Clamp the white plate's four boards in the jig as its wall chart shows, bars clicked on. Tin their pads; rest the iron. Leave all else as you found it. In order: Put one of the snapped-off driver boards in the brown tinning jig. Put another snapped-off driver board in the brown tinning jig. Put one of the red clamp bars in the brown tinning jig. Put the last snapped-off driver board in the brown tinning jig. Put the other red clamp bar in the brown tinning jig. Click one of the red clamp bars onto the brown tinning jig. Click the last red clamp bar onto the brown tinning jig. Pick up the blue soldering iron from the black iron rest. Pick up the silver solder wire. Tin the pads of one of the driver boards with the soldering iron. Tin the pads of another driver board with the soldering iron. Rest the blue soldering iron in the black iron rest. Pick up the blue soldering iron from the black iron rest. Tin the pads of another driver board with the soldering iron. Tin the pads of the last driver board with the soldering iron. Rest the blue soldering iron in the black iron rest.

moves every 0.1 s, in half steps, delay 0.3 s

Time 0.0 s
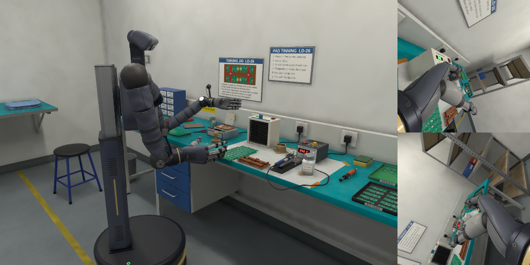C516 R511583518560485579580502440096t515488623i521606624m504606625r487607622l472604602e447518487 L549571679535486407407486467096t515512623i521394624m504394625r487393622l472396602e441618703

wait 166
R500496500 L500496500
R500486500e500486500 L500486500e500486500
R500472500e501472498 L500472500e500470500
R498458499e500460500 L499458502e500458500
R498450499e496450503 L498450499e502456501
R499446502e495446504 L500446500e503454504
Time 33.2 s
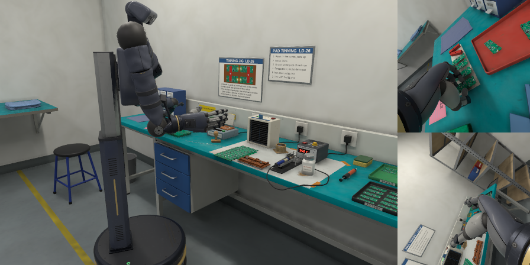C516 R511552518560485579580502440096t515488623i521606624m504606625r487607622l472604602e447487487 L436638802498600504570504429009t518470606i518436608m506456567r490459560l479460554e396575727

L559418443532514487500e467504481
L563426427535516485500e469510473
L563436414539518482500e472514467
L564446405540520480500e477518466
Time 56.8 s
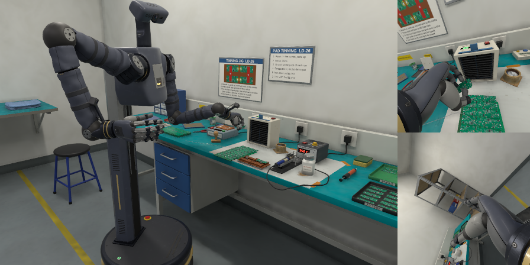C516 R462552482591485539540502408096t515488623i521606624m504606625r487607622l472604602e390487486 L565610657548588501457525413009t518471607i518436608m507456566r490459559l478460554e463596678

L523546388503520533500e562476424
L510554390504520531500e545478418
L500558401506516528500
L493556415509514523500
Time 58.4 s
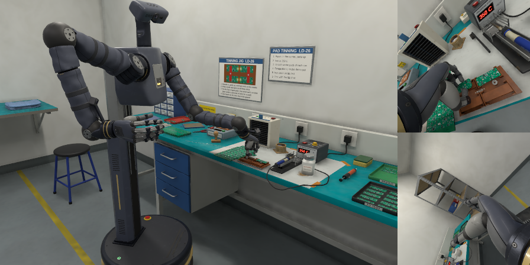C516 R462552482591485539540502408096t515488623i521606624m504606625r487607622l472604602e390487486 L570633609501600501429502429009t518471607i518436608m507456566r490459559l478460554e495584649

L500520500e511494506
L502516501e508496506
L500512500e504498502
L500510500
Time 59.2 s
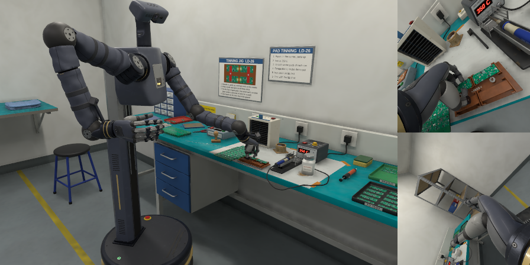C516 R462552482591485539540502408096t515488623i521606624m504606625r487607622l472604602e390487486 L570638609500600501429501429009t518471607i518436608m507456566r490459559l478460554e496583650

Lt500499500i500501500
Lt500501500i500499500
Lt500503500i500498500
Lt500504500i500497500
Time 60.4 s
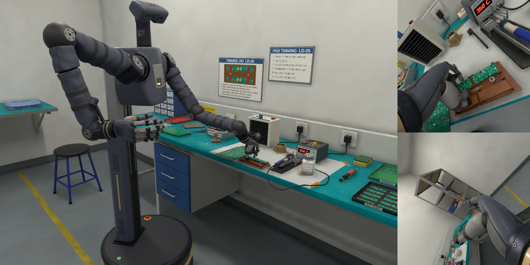C516 R462552482591485539540502408096t515488623i521606624m504606625r487607622l472604602e390487486 L570638609500600501429501429014t518474606i518432608m507456566r490459559l478460554e496583649

L509440582491488477500i499500500r500500502l501501503
L506436600492484473500m500500503r500500502
L493442612493482469500r500500502e466516600
L483450615496482469500r500500502e458512602
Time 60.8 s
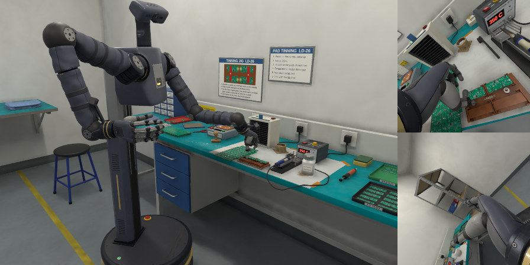C516 R462552482591485539540502408096t515488623i521606624m504606625r487607622l472604602e390487486 L571627617508600498432504427014t518474606i518432608m507456572r490459562l478461558e495585657

L472458618500480466500r500500502e445510600
L464466616500480466500e436506595
L459470616502480467500r500501501e432498591
L459470616503478468500e432490586
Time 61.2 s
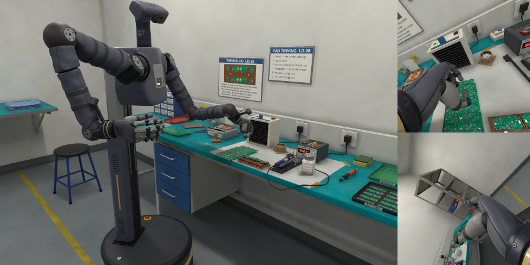C516 R462552482591485539540502408096t515488623i521606624m504606625r487607622l472604602e390487486 L570614641531595496444515418014t518474606i517432608m507456574r490459565l479461559e488588677

L458472615504478471500e433484580
L451476614505478473500e433480576
L448480613507476479500e437474569
L444484611509474482500e439470561
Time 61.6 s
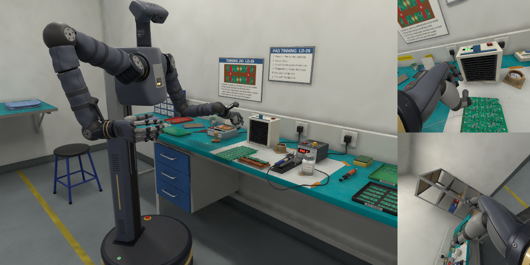C516 R462552482591485539540502408096t515488623i521606624m504606625r487607622l472604602e390487486 L562607666553585504462527411014t518474606i517432608m507456574r490460566l479461559e474588697

L441488609509472487500e443468553
L438490605510472489500
L435492603510472494500
L432496604511472497500
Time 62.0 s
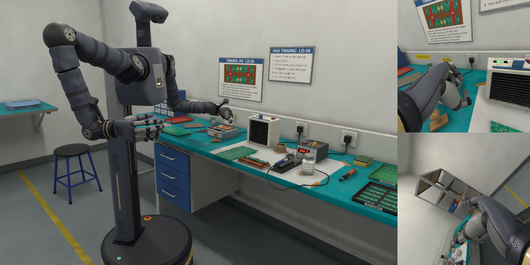C516 R462552482591485539540502408096t515488623i521606624m504606625r487607622l472604602e390487486 L551603690563575518483536408014t518474606i517432608m507456574r490460566l479461559e460582712

L430498603510472498500e433474521
L428498602508470502500e429478510
L425500601505470503500e434474510
L423504600504470505500e438468515
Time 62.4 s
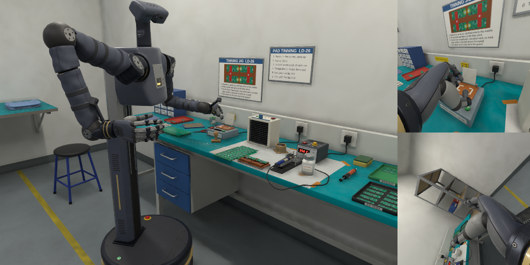C516 R462552482591485539540502408096t515488623i521606624m504606625r487607622l472604602e390487486 L537601713562570535503543410014t518474606i517432608m507456574r490460566l479461559e447575722

L422506597503472508500e443466513
L420506596500472509500e444466507
L419508595499470511500e436486484
L417510594498470512500e437494474
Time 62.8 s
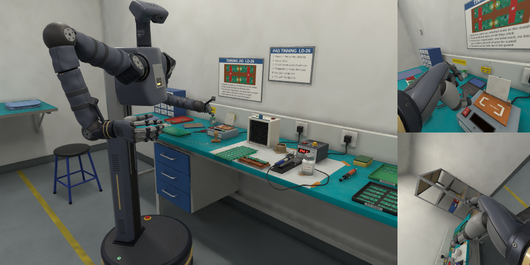C516 R462552482591485539540502408096t515488623i521606624m504606625r487607622l472604602e390487486 L521600735552570549520546413014t518474606i517432608m507456574r490460566l479461559e432568725

L415512593494472512500
L413514592492474511500e444496469
L411518591488474510500e448500466
L411520589485476510500e455508461
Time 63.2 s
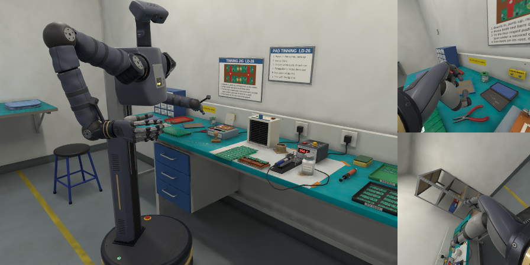C516 R462552482591485539540502408096t515488623i521606624m504606625r487607622l472604602e390487486 L504602755536574557533547418014t518474606i517432608m507456574r490460566l479461559e419564723

L410522586481478510500e465518455
L408526585477480510500e474518459
L407528582475482509500e485512472
L407530582473482508500e495506488
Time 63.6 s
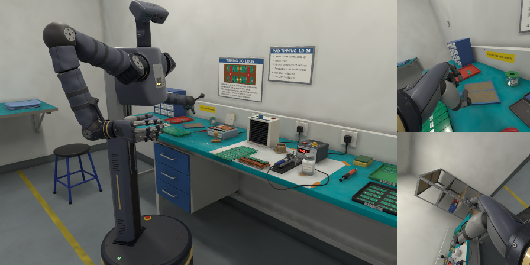C516 R462552482591485539540502408096t515488623i521606624m504606625r487607622l472604602e390487486 L484606775520582554544542421014t518474606i517432608m507456574r490460566l479461559e408563717

L407530582471482508500e505508498
L407532582471482508500e510498515
L405536577473482508500e513484527
L402540571474482507500e515478535
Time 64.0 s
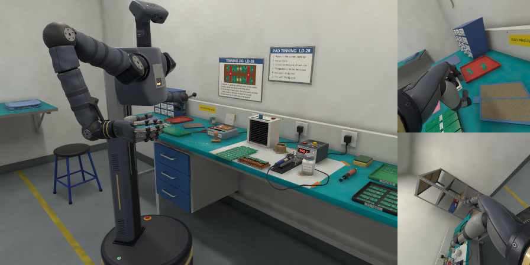C516 R462552482591485539540502408096t515488623i521606624m504606625r487607622l472604602e390487486 L464612792508592539553529420014t518474606i517432608m507456574r490460566l479461559e405565711

L399548560475484505500e516480531
L400554549476484503500
L406556537478486502500
L419554525481488501500
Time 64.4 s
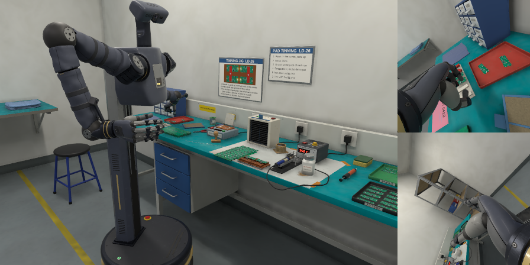C516 R462552482591485539540502408096t515488623i521606624m504606625r487607622l472604602e390487486 L443620807500598520562516423014t518474606i517432608m507456574r490460566l479461559e407563716

L440540516486492502500
L463524510493494501500
L484512505497498501500
hold
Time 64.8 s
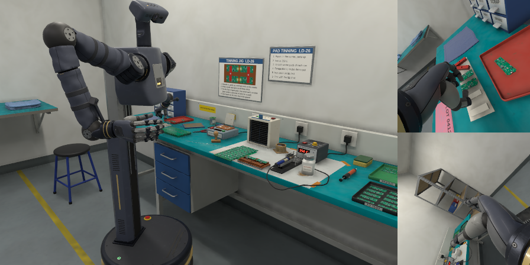C516 R462552482591485539540502408096t515488623i521606624m504606625r487607622l472604602e390487486 L424632814498600504569505428014t518474606i517432608m507456574r490460566l479461559e412561721

hold
hold
L505514507500502500500
L511526513502504501500
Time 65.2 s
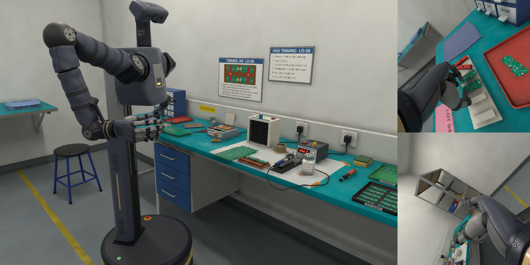C516 R462552482591485539540502408096t515488623i521606624m504606625r487607622l472604602e390487486 L421634815498600502570503429014t518474606i517432608m507456574r490460566l479461559e414561723

L513530514502506501500
L511526510
L503520506500502500500
L501514503
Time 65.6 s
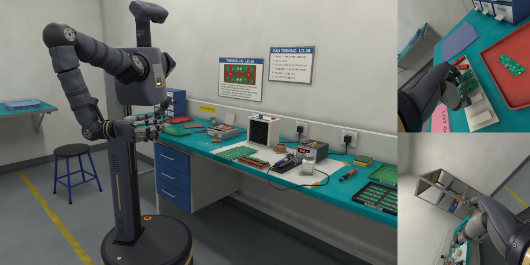C516 R462552482591485539540502408096t515488623i521606624m504606625r487607622l472604602e390487486 L422637817497600503569504427014t518474606i517432608m507456574r490460566l479461559e417561724

hold
hold
L500506500
Lt500496500i501504499
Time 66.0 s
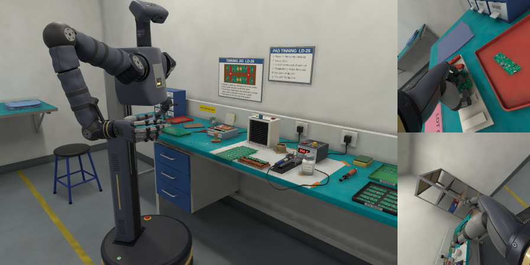C516 R462552481591485539540502408096t515488623i521606624m504606625r487607622l472604602e390487486 L423641818498600503567504426014t517474606i517433608m507456574r490460566l479461559e422563726

Lt500495500i501505500
hold
Lt500498500i499500500
Lt500500499i500502499m500500499
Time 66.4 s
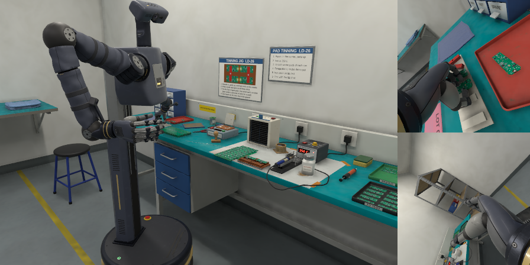C516 R462552481591485539540502408096t515488623i521606624m504606625r487607622l472604602e390487486 L423641818498600503567504426012t517473606i518435608m507456574r490460566l479461559e422563726

Lt501498499i501504498m500500497r500499498l500499498
Lr500500497l501500497
Lt500497500m500500497r500500497l501500497
Li500504499m500500497r500500497l500500498
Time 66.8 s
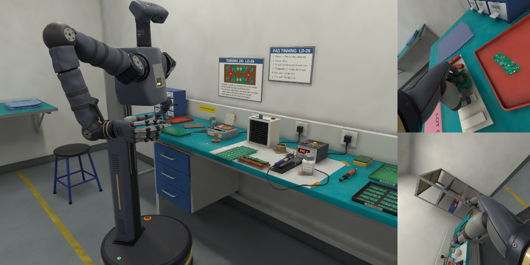C516 R462552482591485539540502408096t515488623i521606624m504606625r487607622l472604602e390487486 L423641818498600503567504426010t517472606i518436607m507456574r490460566l479461559e422563726

Lm500500497r500500497l500499498
Lm500500497r500499498
hold
hold
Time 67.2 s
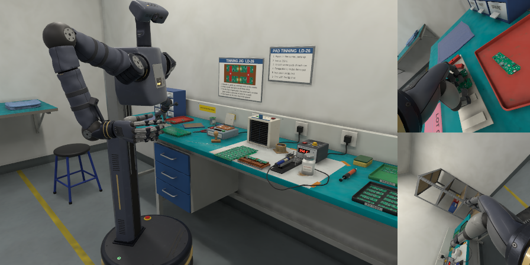C516 R462552481591485539540502408096t515488623i521606624m504606625r487607622l472604602e390487486 L424641818498600503567504426010t517471606i518436608m507456569r490460562l479461556e422563726

Lr500499499l500499499
hold
hold
hold
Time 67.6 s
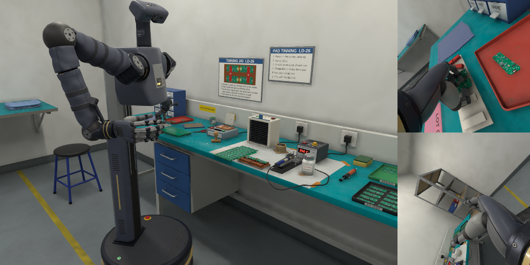C516 R462552481591485539540502408096t515488623i521606624m504606625r487607622l472604602e390487486 L424641818498600503567504426010t517471606i518436608m507456567r490459560l479460555e422563726

L498496499
L501486498500500500500
L512478495503502499500
L528470490506504501500
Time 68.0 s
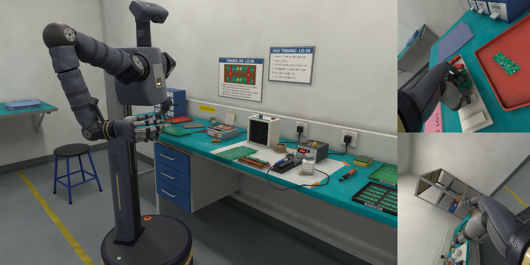C516 R462552481591485539540502408096t515488623i521606624m504606625r487607622l472604602e390487486 L424641818497600503567504426009t517471606i518436608m507456567r490458560l478459554e422563726

L552456482511506501500
L573446473516510499500e462498478
L588440465519512499500
L596440455522514498500
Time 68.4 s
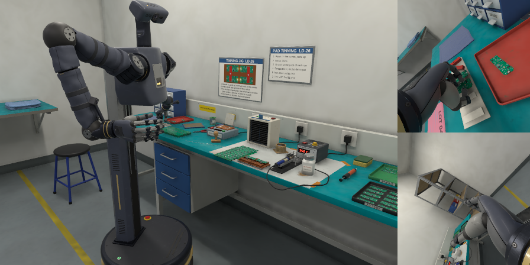C516 R462552482591485539540502408096t515488623i521606624m504606625r487607622l472604602e390487486 L428635817497600506566506425009t517471607i518436608m507456567r490458560l478459554e418562724

L597444445522516496500
L596450433523516494500e478518468
L595458423526516493500e484520467
L593466418527518492500e489524465
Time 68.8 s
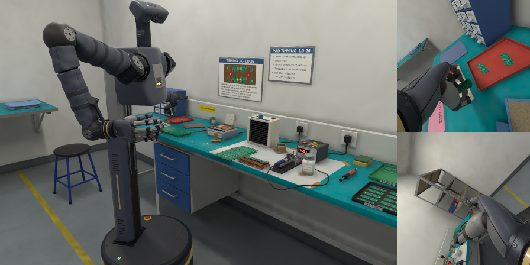C516 R462552482591485539540502408096t515488623i521606624m504606625r487607622l472604602e390487486 L446623809500598521559517421009t517471607i518436608m507456567r490458560l478459554e411563718

L592470415525518491500e496528464
L590470414525518491500e505530469
L590470414525518491500e509528473
L590472414525518491500e516528479
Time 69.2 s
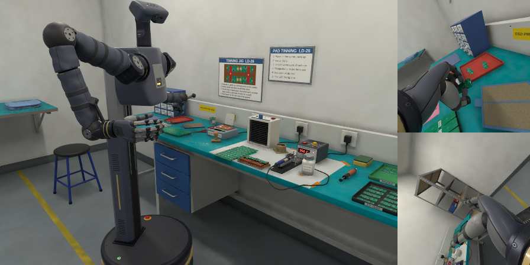C516 R462552482591485539540502408096t515488623i521606624m504606625r487607622l472604602e390487486 L467614793508592539550530419009t517471607i518436608m507456567r490458560l478459554e407567711

L589476411522518489500e519528481
L588478410517520489500e523526483
L584482409515522490500e524524485
L582486408512524490500e525524486
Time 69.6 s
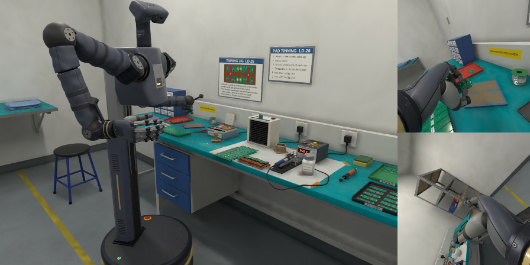C516 R462552482591485539540502408096t515488623i521606624m504606625r487607622l472604602e390487486 L486607775520582553542542420009t517471607i518436608m507456567r490458560l478459554e409573705

L581488407508526489500e525522486
L579490406504526488500e527522487
L577492405501526489500e531522489
L577494405501528489500e532522490
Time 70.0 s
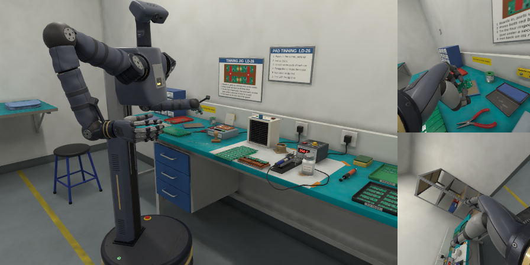C516 R462552482591485539540502408096t515488623i521606624m504606625r487607622l472604602e390487486 L505603755535574557532548418009t517471607i518436608m507456567r490458560l478459554e414579702

L576494402500528491500e535520489
L574498401498528495500e539520486
L571500399496528495500e541522486
L567502398495528497500e542522484
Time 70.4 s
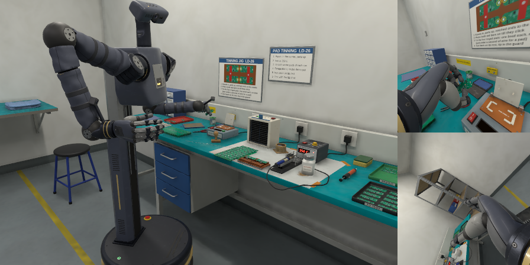C516 R462552482591485539540502408096t515488623i521606624m504606625r487607622l472604602e390487486 L522601734551570550520547414009t517471607i518436608m507456567r490458560l478459554e421584699

L565502397492528498500e544522480
L564504396490528502500e546520477
L562506395489528503500e550520474
L561508392490528506500e552518471
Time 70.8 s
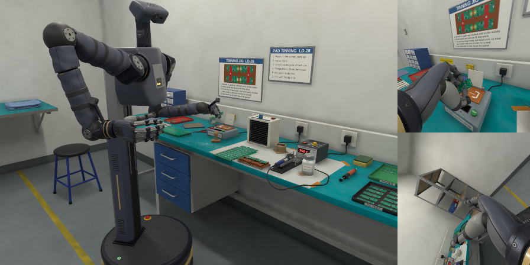C516 R462552482591485539540502408096t515488623i521606624m504606625r487607622l472604602e390487486 L537600712562570537503544410009t517471607i518436608m507456567r490458560l478459554e430589696

L556510389491528509500e553518467
L551512389492528511500e554516461
L548516387492526516500e557514455
L544520385493524521500e570508465
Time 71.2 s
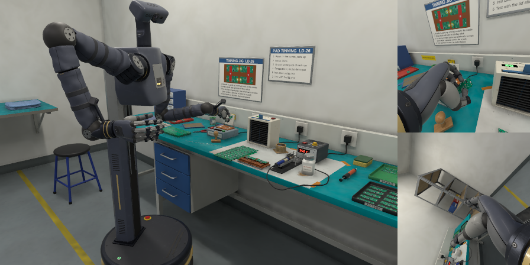C516 R462552482591485539540502408096t515488623i521606624m504606625r487607622l472604602e390487486 L550602688565574519484538409009t517471607i518436608m507456567r490458560l478459554e441593690

L538524384496524525500e580502472
L534528383497522528500e587494476
L529530380497522532500e590490466
L526530382498522533500e589486456
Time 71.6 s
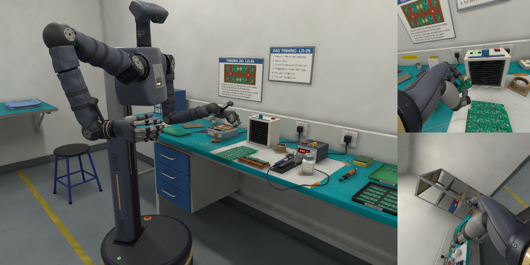C516 R462552482591485539540502408096t515488623i521606624m504606625r487607622l472604602e390487486 L560606663557582504463530412009t517471607i518436608m507456567r490458560l478459554e455596681

L523534383500520534500e576486436
L521538382502520535500e562482420
L509546383503520533500e548480412
L498554388507518531500e536480415
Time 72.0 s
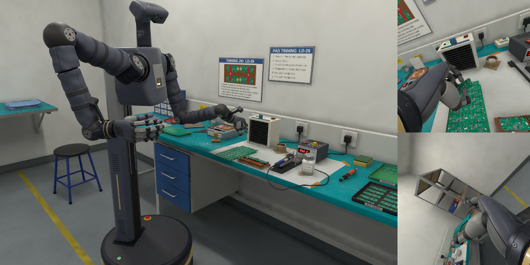C516 R462552482591485539540502408096t515488623i521606624m504606625r487607622l472604602e390487486 L565613638536593496444519419009t517471607i518436608m507456567r490458560l478459554e473594674

L486560402509516525500t500497498e535478433
L480556417511512522500e542474454
L483544442508508515500e539474473
L490528463504506509500e529480484
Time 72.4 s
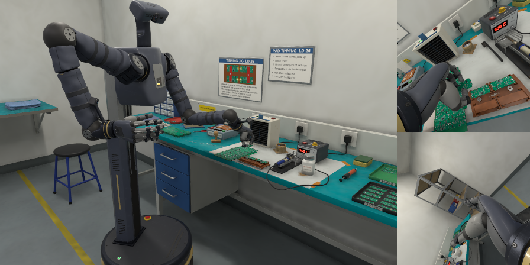C516 R462552482591485539540502408096t515488623i521606624m504606625r487607622l472604602e390487486 L566624613513599497431507428009t517471607i518436608m507456567r490458560l478459554e484590656

L495514484502504505500e514490494
L498504495
hold
hold
